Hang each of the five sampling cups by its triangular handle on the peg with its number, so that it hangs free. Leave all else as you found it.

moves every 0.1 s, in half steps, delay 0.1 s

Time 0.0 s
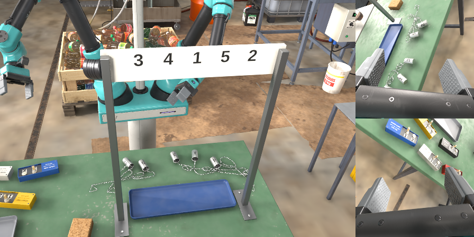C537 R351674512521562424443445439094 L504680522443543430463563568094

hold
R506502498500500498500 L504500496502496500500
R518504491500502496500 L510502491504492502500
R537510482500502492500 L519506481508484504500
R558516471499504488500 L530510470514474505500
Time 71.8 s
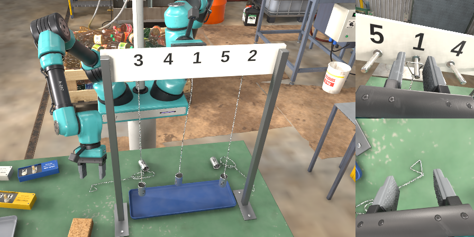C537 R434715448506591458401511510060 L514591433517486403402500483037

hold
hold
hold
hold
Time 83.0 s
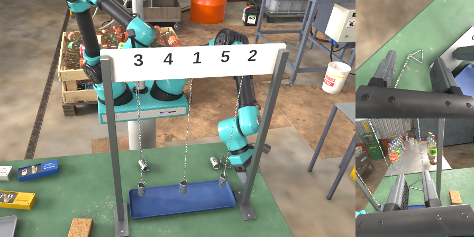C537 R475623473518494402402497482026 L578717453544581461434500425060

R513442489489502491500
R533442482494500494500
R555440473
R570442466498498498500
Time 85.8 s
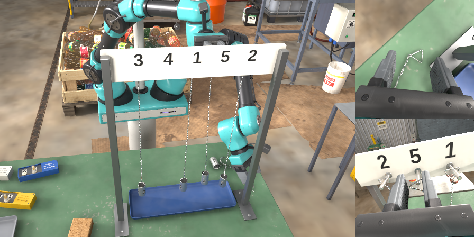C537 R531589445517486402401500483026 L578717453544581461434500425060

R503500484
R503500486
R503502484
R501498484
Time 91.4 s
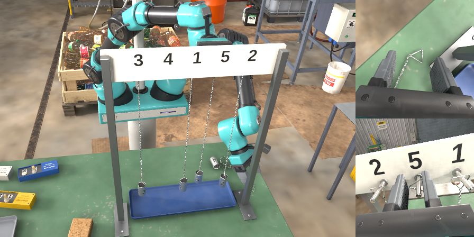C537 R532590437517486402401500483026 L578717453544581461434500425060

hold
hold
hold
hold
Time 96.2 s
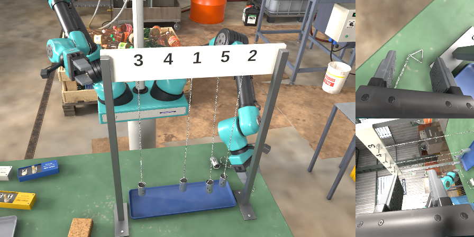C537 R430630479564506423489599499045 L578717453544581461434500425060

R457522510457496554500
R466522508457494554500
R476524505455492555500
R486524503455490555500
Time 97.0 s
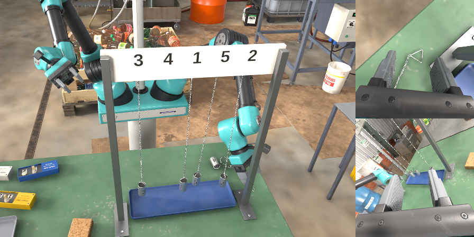C537 R419640482567506426430540440045 L578717453544581461434500425060

R500516500466492534500
R500510500475494523500
R500506500485496515500
hold
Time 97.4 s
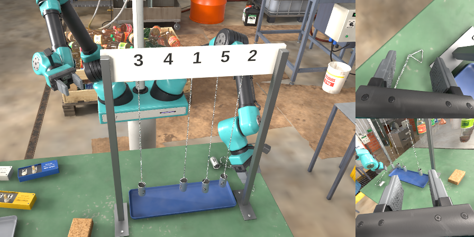C537 R419643482570506429429504430045 L578717453544581461434500425060

hold
hold
hold
hold
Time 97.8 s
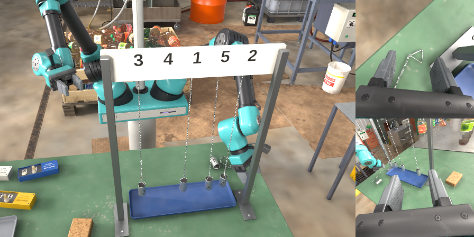C537 R419644482570506429429500429045 L578717453544581461434500425060

hold
hold
hold
hold
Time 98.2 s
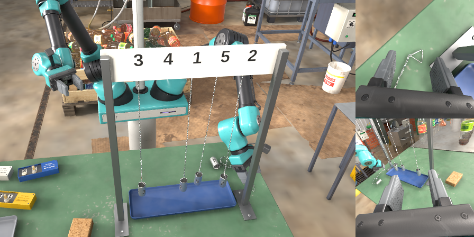C537 R419644482570506429429500429045 L578717453544581461434500425060

L502500494500498500460
L503502488500496500460
L505508480498494498460
L507512476496492496463
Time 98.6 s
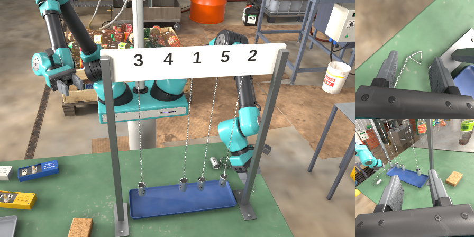C537 R419644482570506429429500429045 L578717452545581462435500424050

L506520472496490496500
L507526474498490496500
L503526482500494498500
L501522490
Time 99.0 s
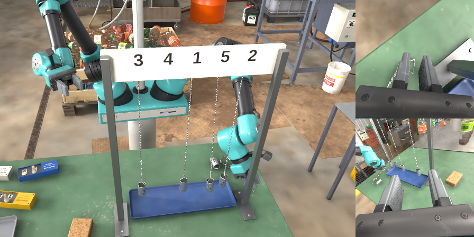C537 R419644482570506429429500429045 L579722446549579463441500420014

L502516496500498500500
L500510500
L500504500500500500487
hold
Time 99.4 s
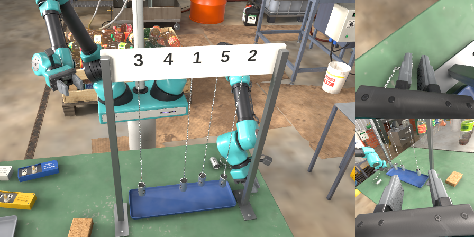C537 R419644482570506429429500429045 L580725445550579464442500418013

hold
hold
R500500500 L500506502
hold
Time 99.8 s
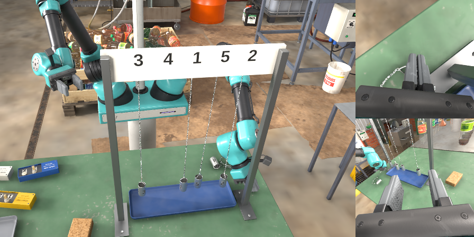C537 R419644482570506429429500429045 L580725445550579464442500419001

L500506500
hold
hold
hold
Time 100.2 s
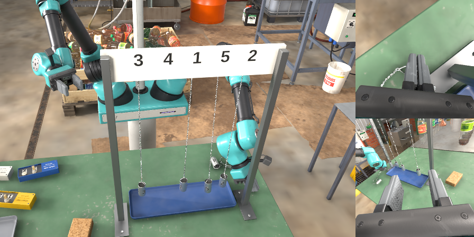C537 R419644482570506429429500429045 L580725445550579464442500419001

hold
hold
L500500500
L500494500
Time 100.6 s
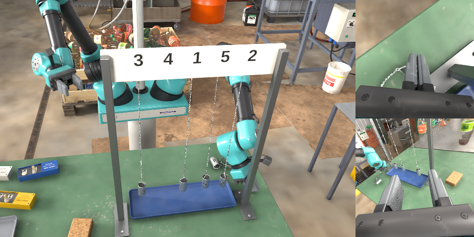C537 R419644482570506429429500429045 L580725445550579464442500419001

L504486504500496500500
L506482508500490500500
L513488513500482500500
L517498519500476500500
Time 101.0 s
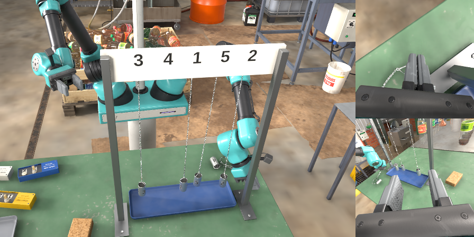C537 R419644482570506429429500429045 L580723445551579465444500417001

L519506521500474500500
L519510519500474500500
L513512511500482500500
L506510508502490500510
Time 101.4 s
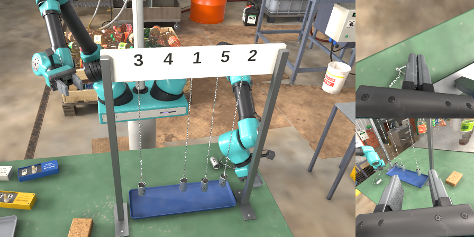C537 R419644482570506429429500429045 L584723450556579476461499408001

L502506504502496498509
hold
hold
L500498500
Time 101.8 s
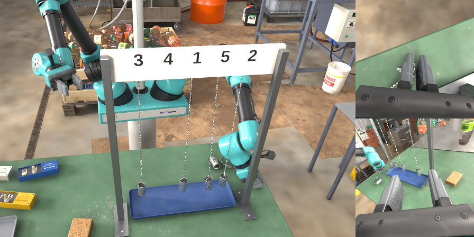C537 R419644482570506429429500429045 L585725451558579479465500406009

L500490500498502500500
L500480500498504502540
L498476502506512504540
L496480502514522507540
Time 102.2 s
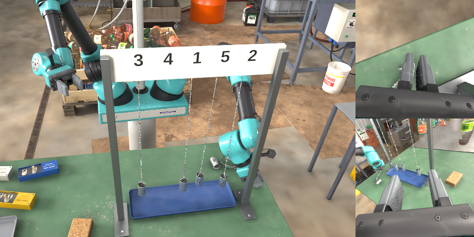C537 R419644482570506429429500429045 L585722451557579477464500407012

L494488504523536513538
L494496506529546518500
L494502508529552520500
L492502508527554521500
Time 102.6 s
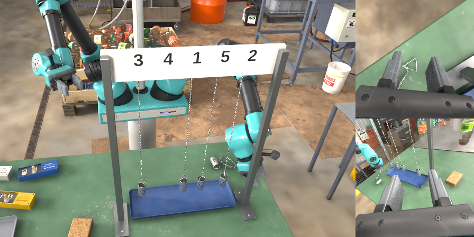C537 R419644482570506429429500429045 L584719452545587478442509419048

L492500508527556523500
L492500508525558523500
L492502506519556521500
L492502506515554521500
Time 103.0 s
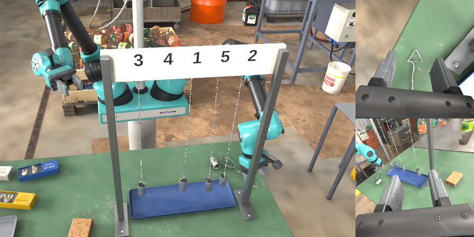C537 R419644482570506429429500429045 L582719453525595481416512447059

L496500504511540517500
L498500504507526512500
hold
hold
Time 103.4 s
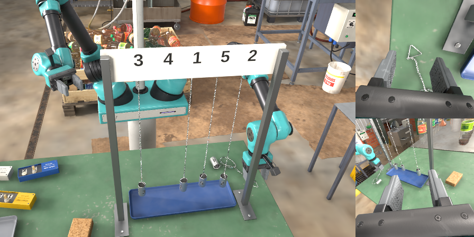C537 R419644482570506429429500429045 L581719454506599486402503482059

hold
hold
hold
hold
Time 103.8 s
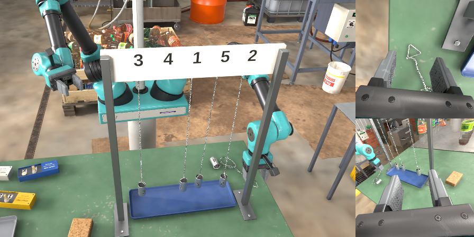C537 R419644482570506429429500429045 L581719454505599486401503483059

hold
hold
hold
L502502498502500502478
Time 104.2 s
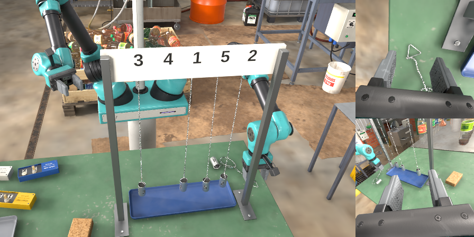C537 R419644482570506429429500429045 L581720454505599486401503483059

L502504494506500504500
L503514488512500503500
L505524486516500505500
L503534488514500505500
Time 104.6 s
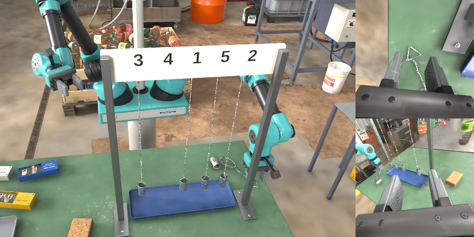C537 R419644482570506429429500429045 L582721453503600491401501483037

L502534494510498503500
L500528498
L502518500
L500508500500500500500
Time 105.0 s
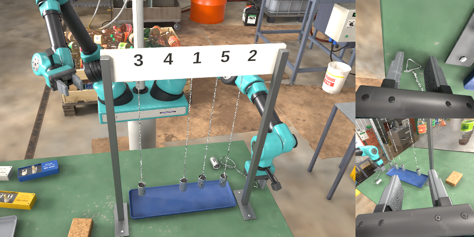C537 R419644482570506429429500429045 L582727452500600499402500483037

hold
hold
hold
hold
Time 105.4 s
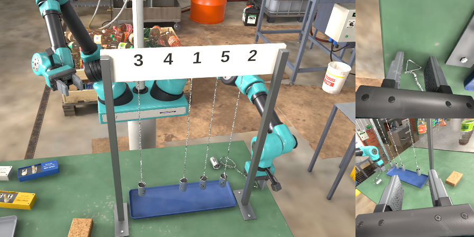C537 R419644482570506429429500429045 L582727452500600499402500483037

hold
hold
hold
hold
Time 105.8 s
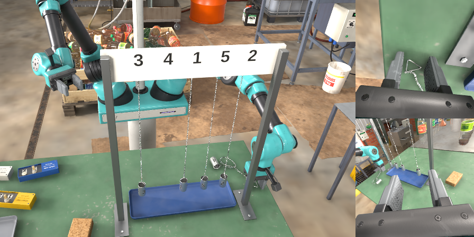C537 R419644482570506429429500429045 L582727452500600499402500483037

hold
hold
hold
L502508500500500500494
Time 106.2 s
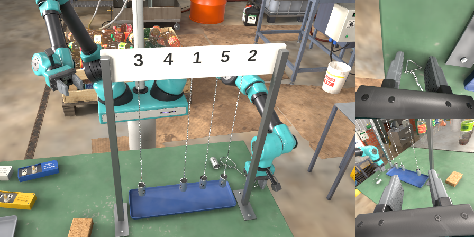C537 R419644482570506429429500429045 L582727452500600499402500483037

hold
L500508500500500500494
hold
L500508500502500500494
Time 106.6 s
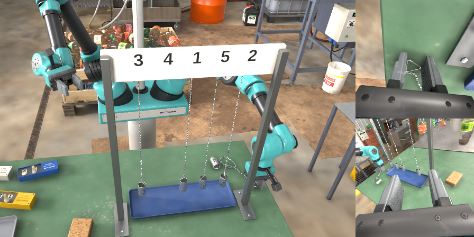C537 R419644482570506429429500429045 L582727451500600499402500482028

hold
L500508500500500500494
hold
hold
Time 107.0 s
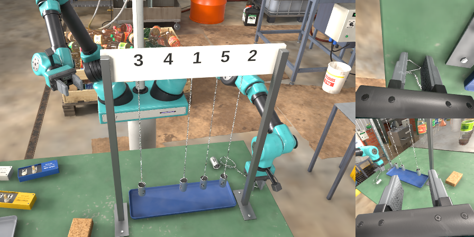C537 R419644482570506429429500429045 L582727451500600499402500482026

L500500500498500498500
L498488500494500494500
L496464502487498491500
L494440504483498487500
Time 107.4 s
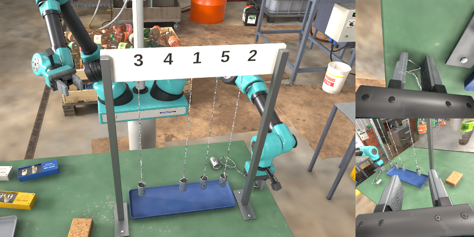C537 R419644482570506429429500429045 L582727451502600497402501482026

L489422511477498483500
L479414517473498481500
L469408526469500482500
L462408530469500482500
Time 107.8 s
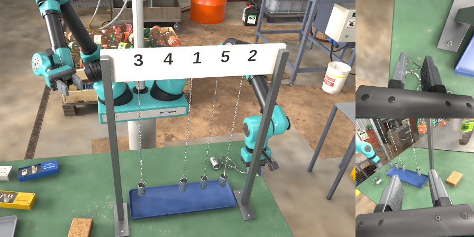C537 R419644482570506429429500429045 L579711454514597481403509480026

L460406534465500482500
L458406534463502484500
L458406534461502486500
L458406534459502484500
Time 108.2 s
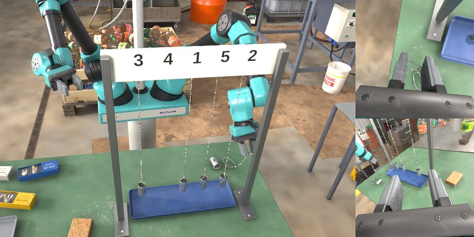C537 R419644482571506429429500429045 L571691460526586456404517477026

L460410534457502486500
L460412532457504488500
L464418530457506490500
L467428526461508490500
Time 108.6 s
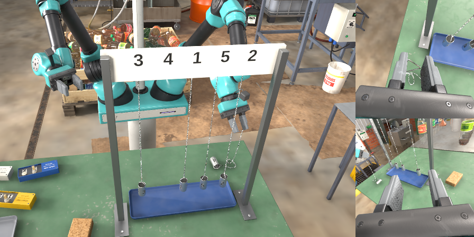C537 R419644482570506429429500429045 L562671468532565431405518473026

L469430526463508492500
L467428526464508494500
L469426526462510496500
L465416526460510496500
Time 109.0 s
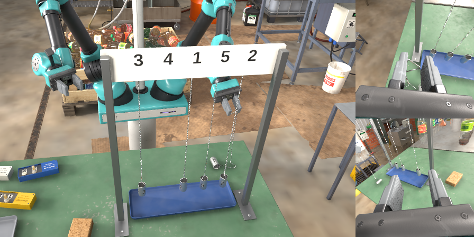C537 R419644482570506429429500429045 L555656474530542414405516474026

L464408528458512498500
L467410524456510500500
L475412517456506502500
L483418511460504502500
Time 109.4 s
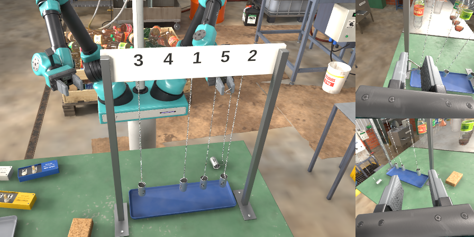C537 R419644482570506429429500429045 L548640479524518404403511478026

L494426506464502502500
L498432502470500502500
L502440498476498503500
L496440492482498503500
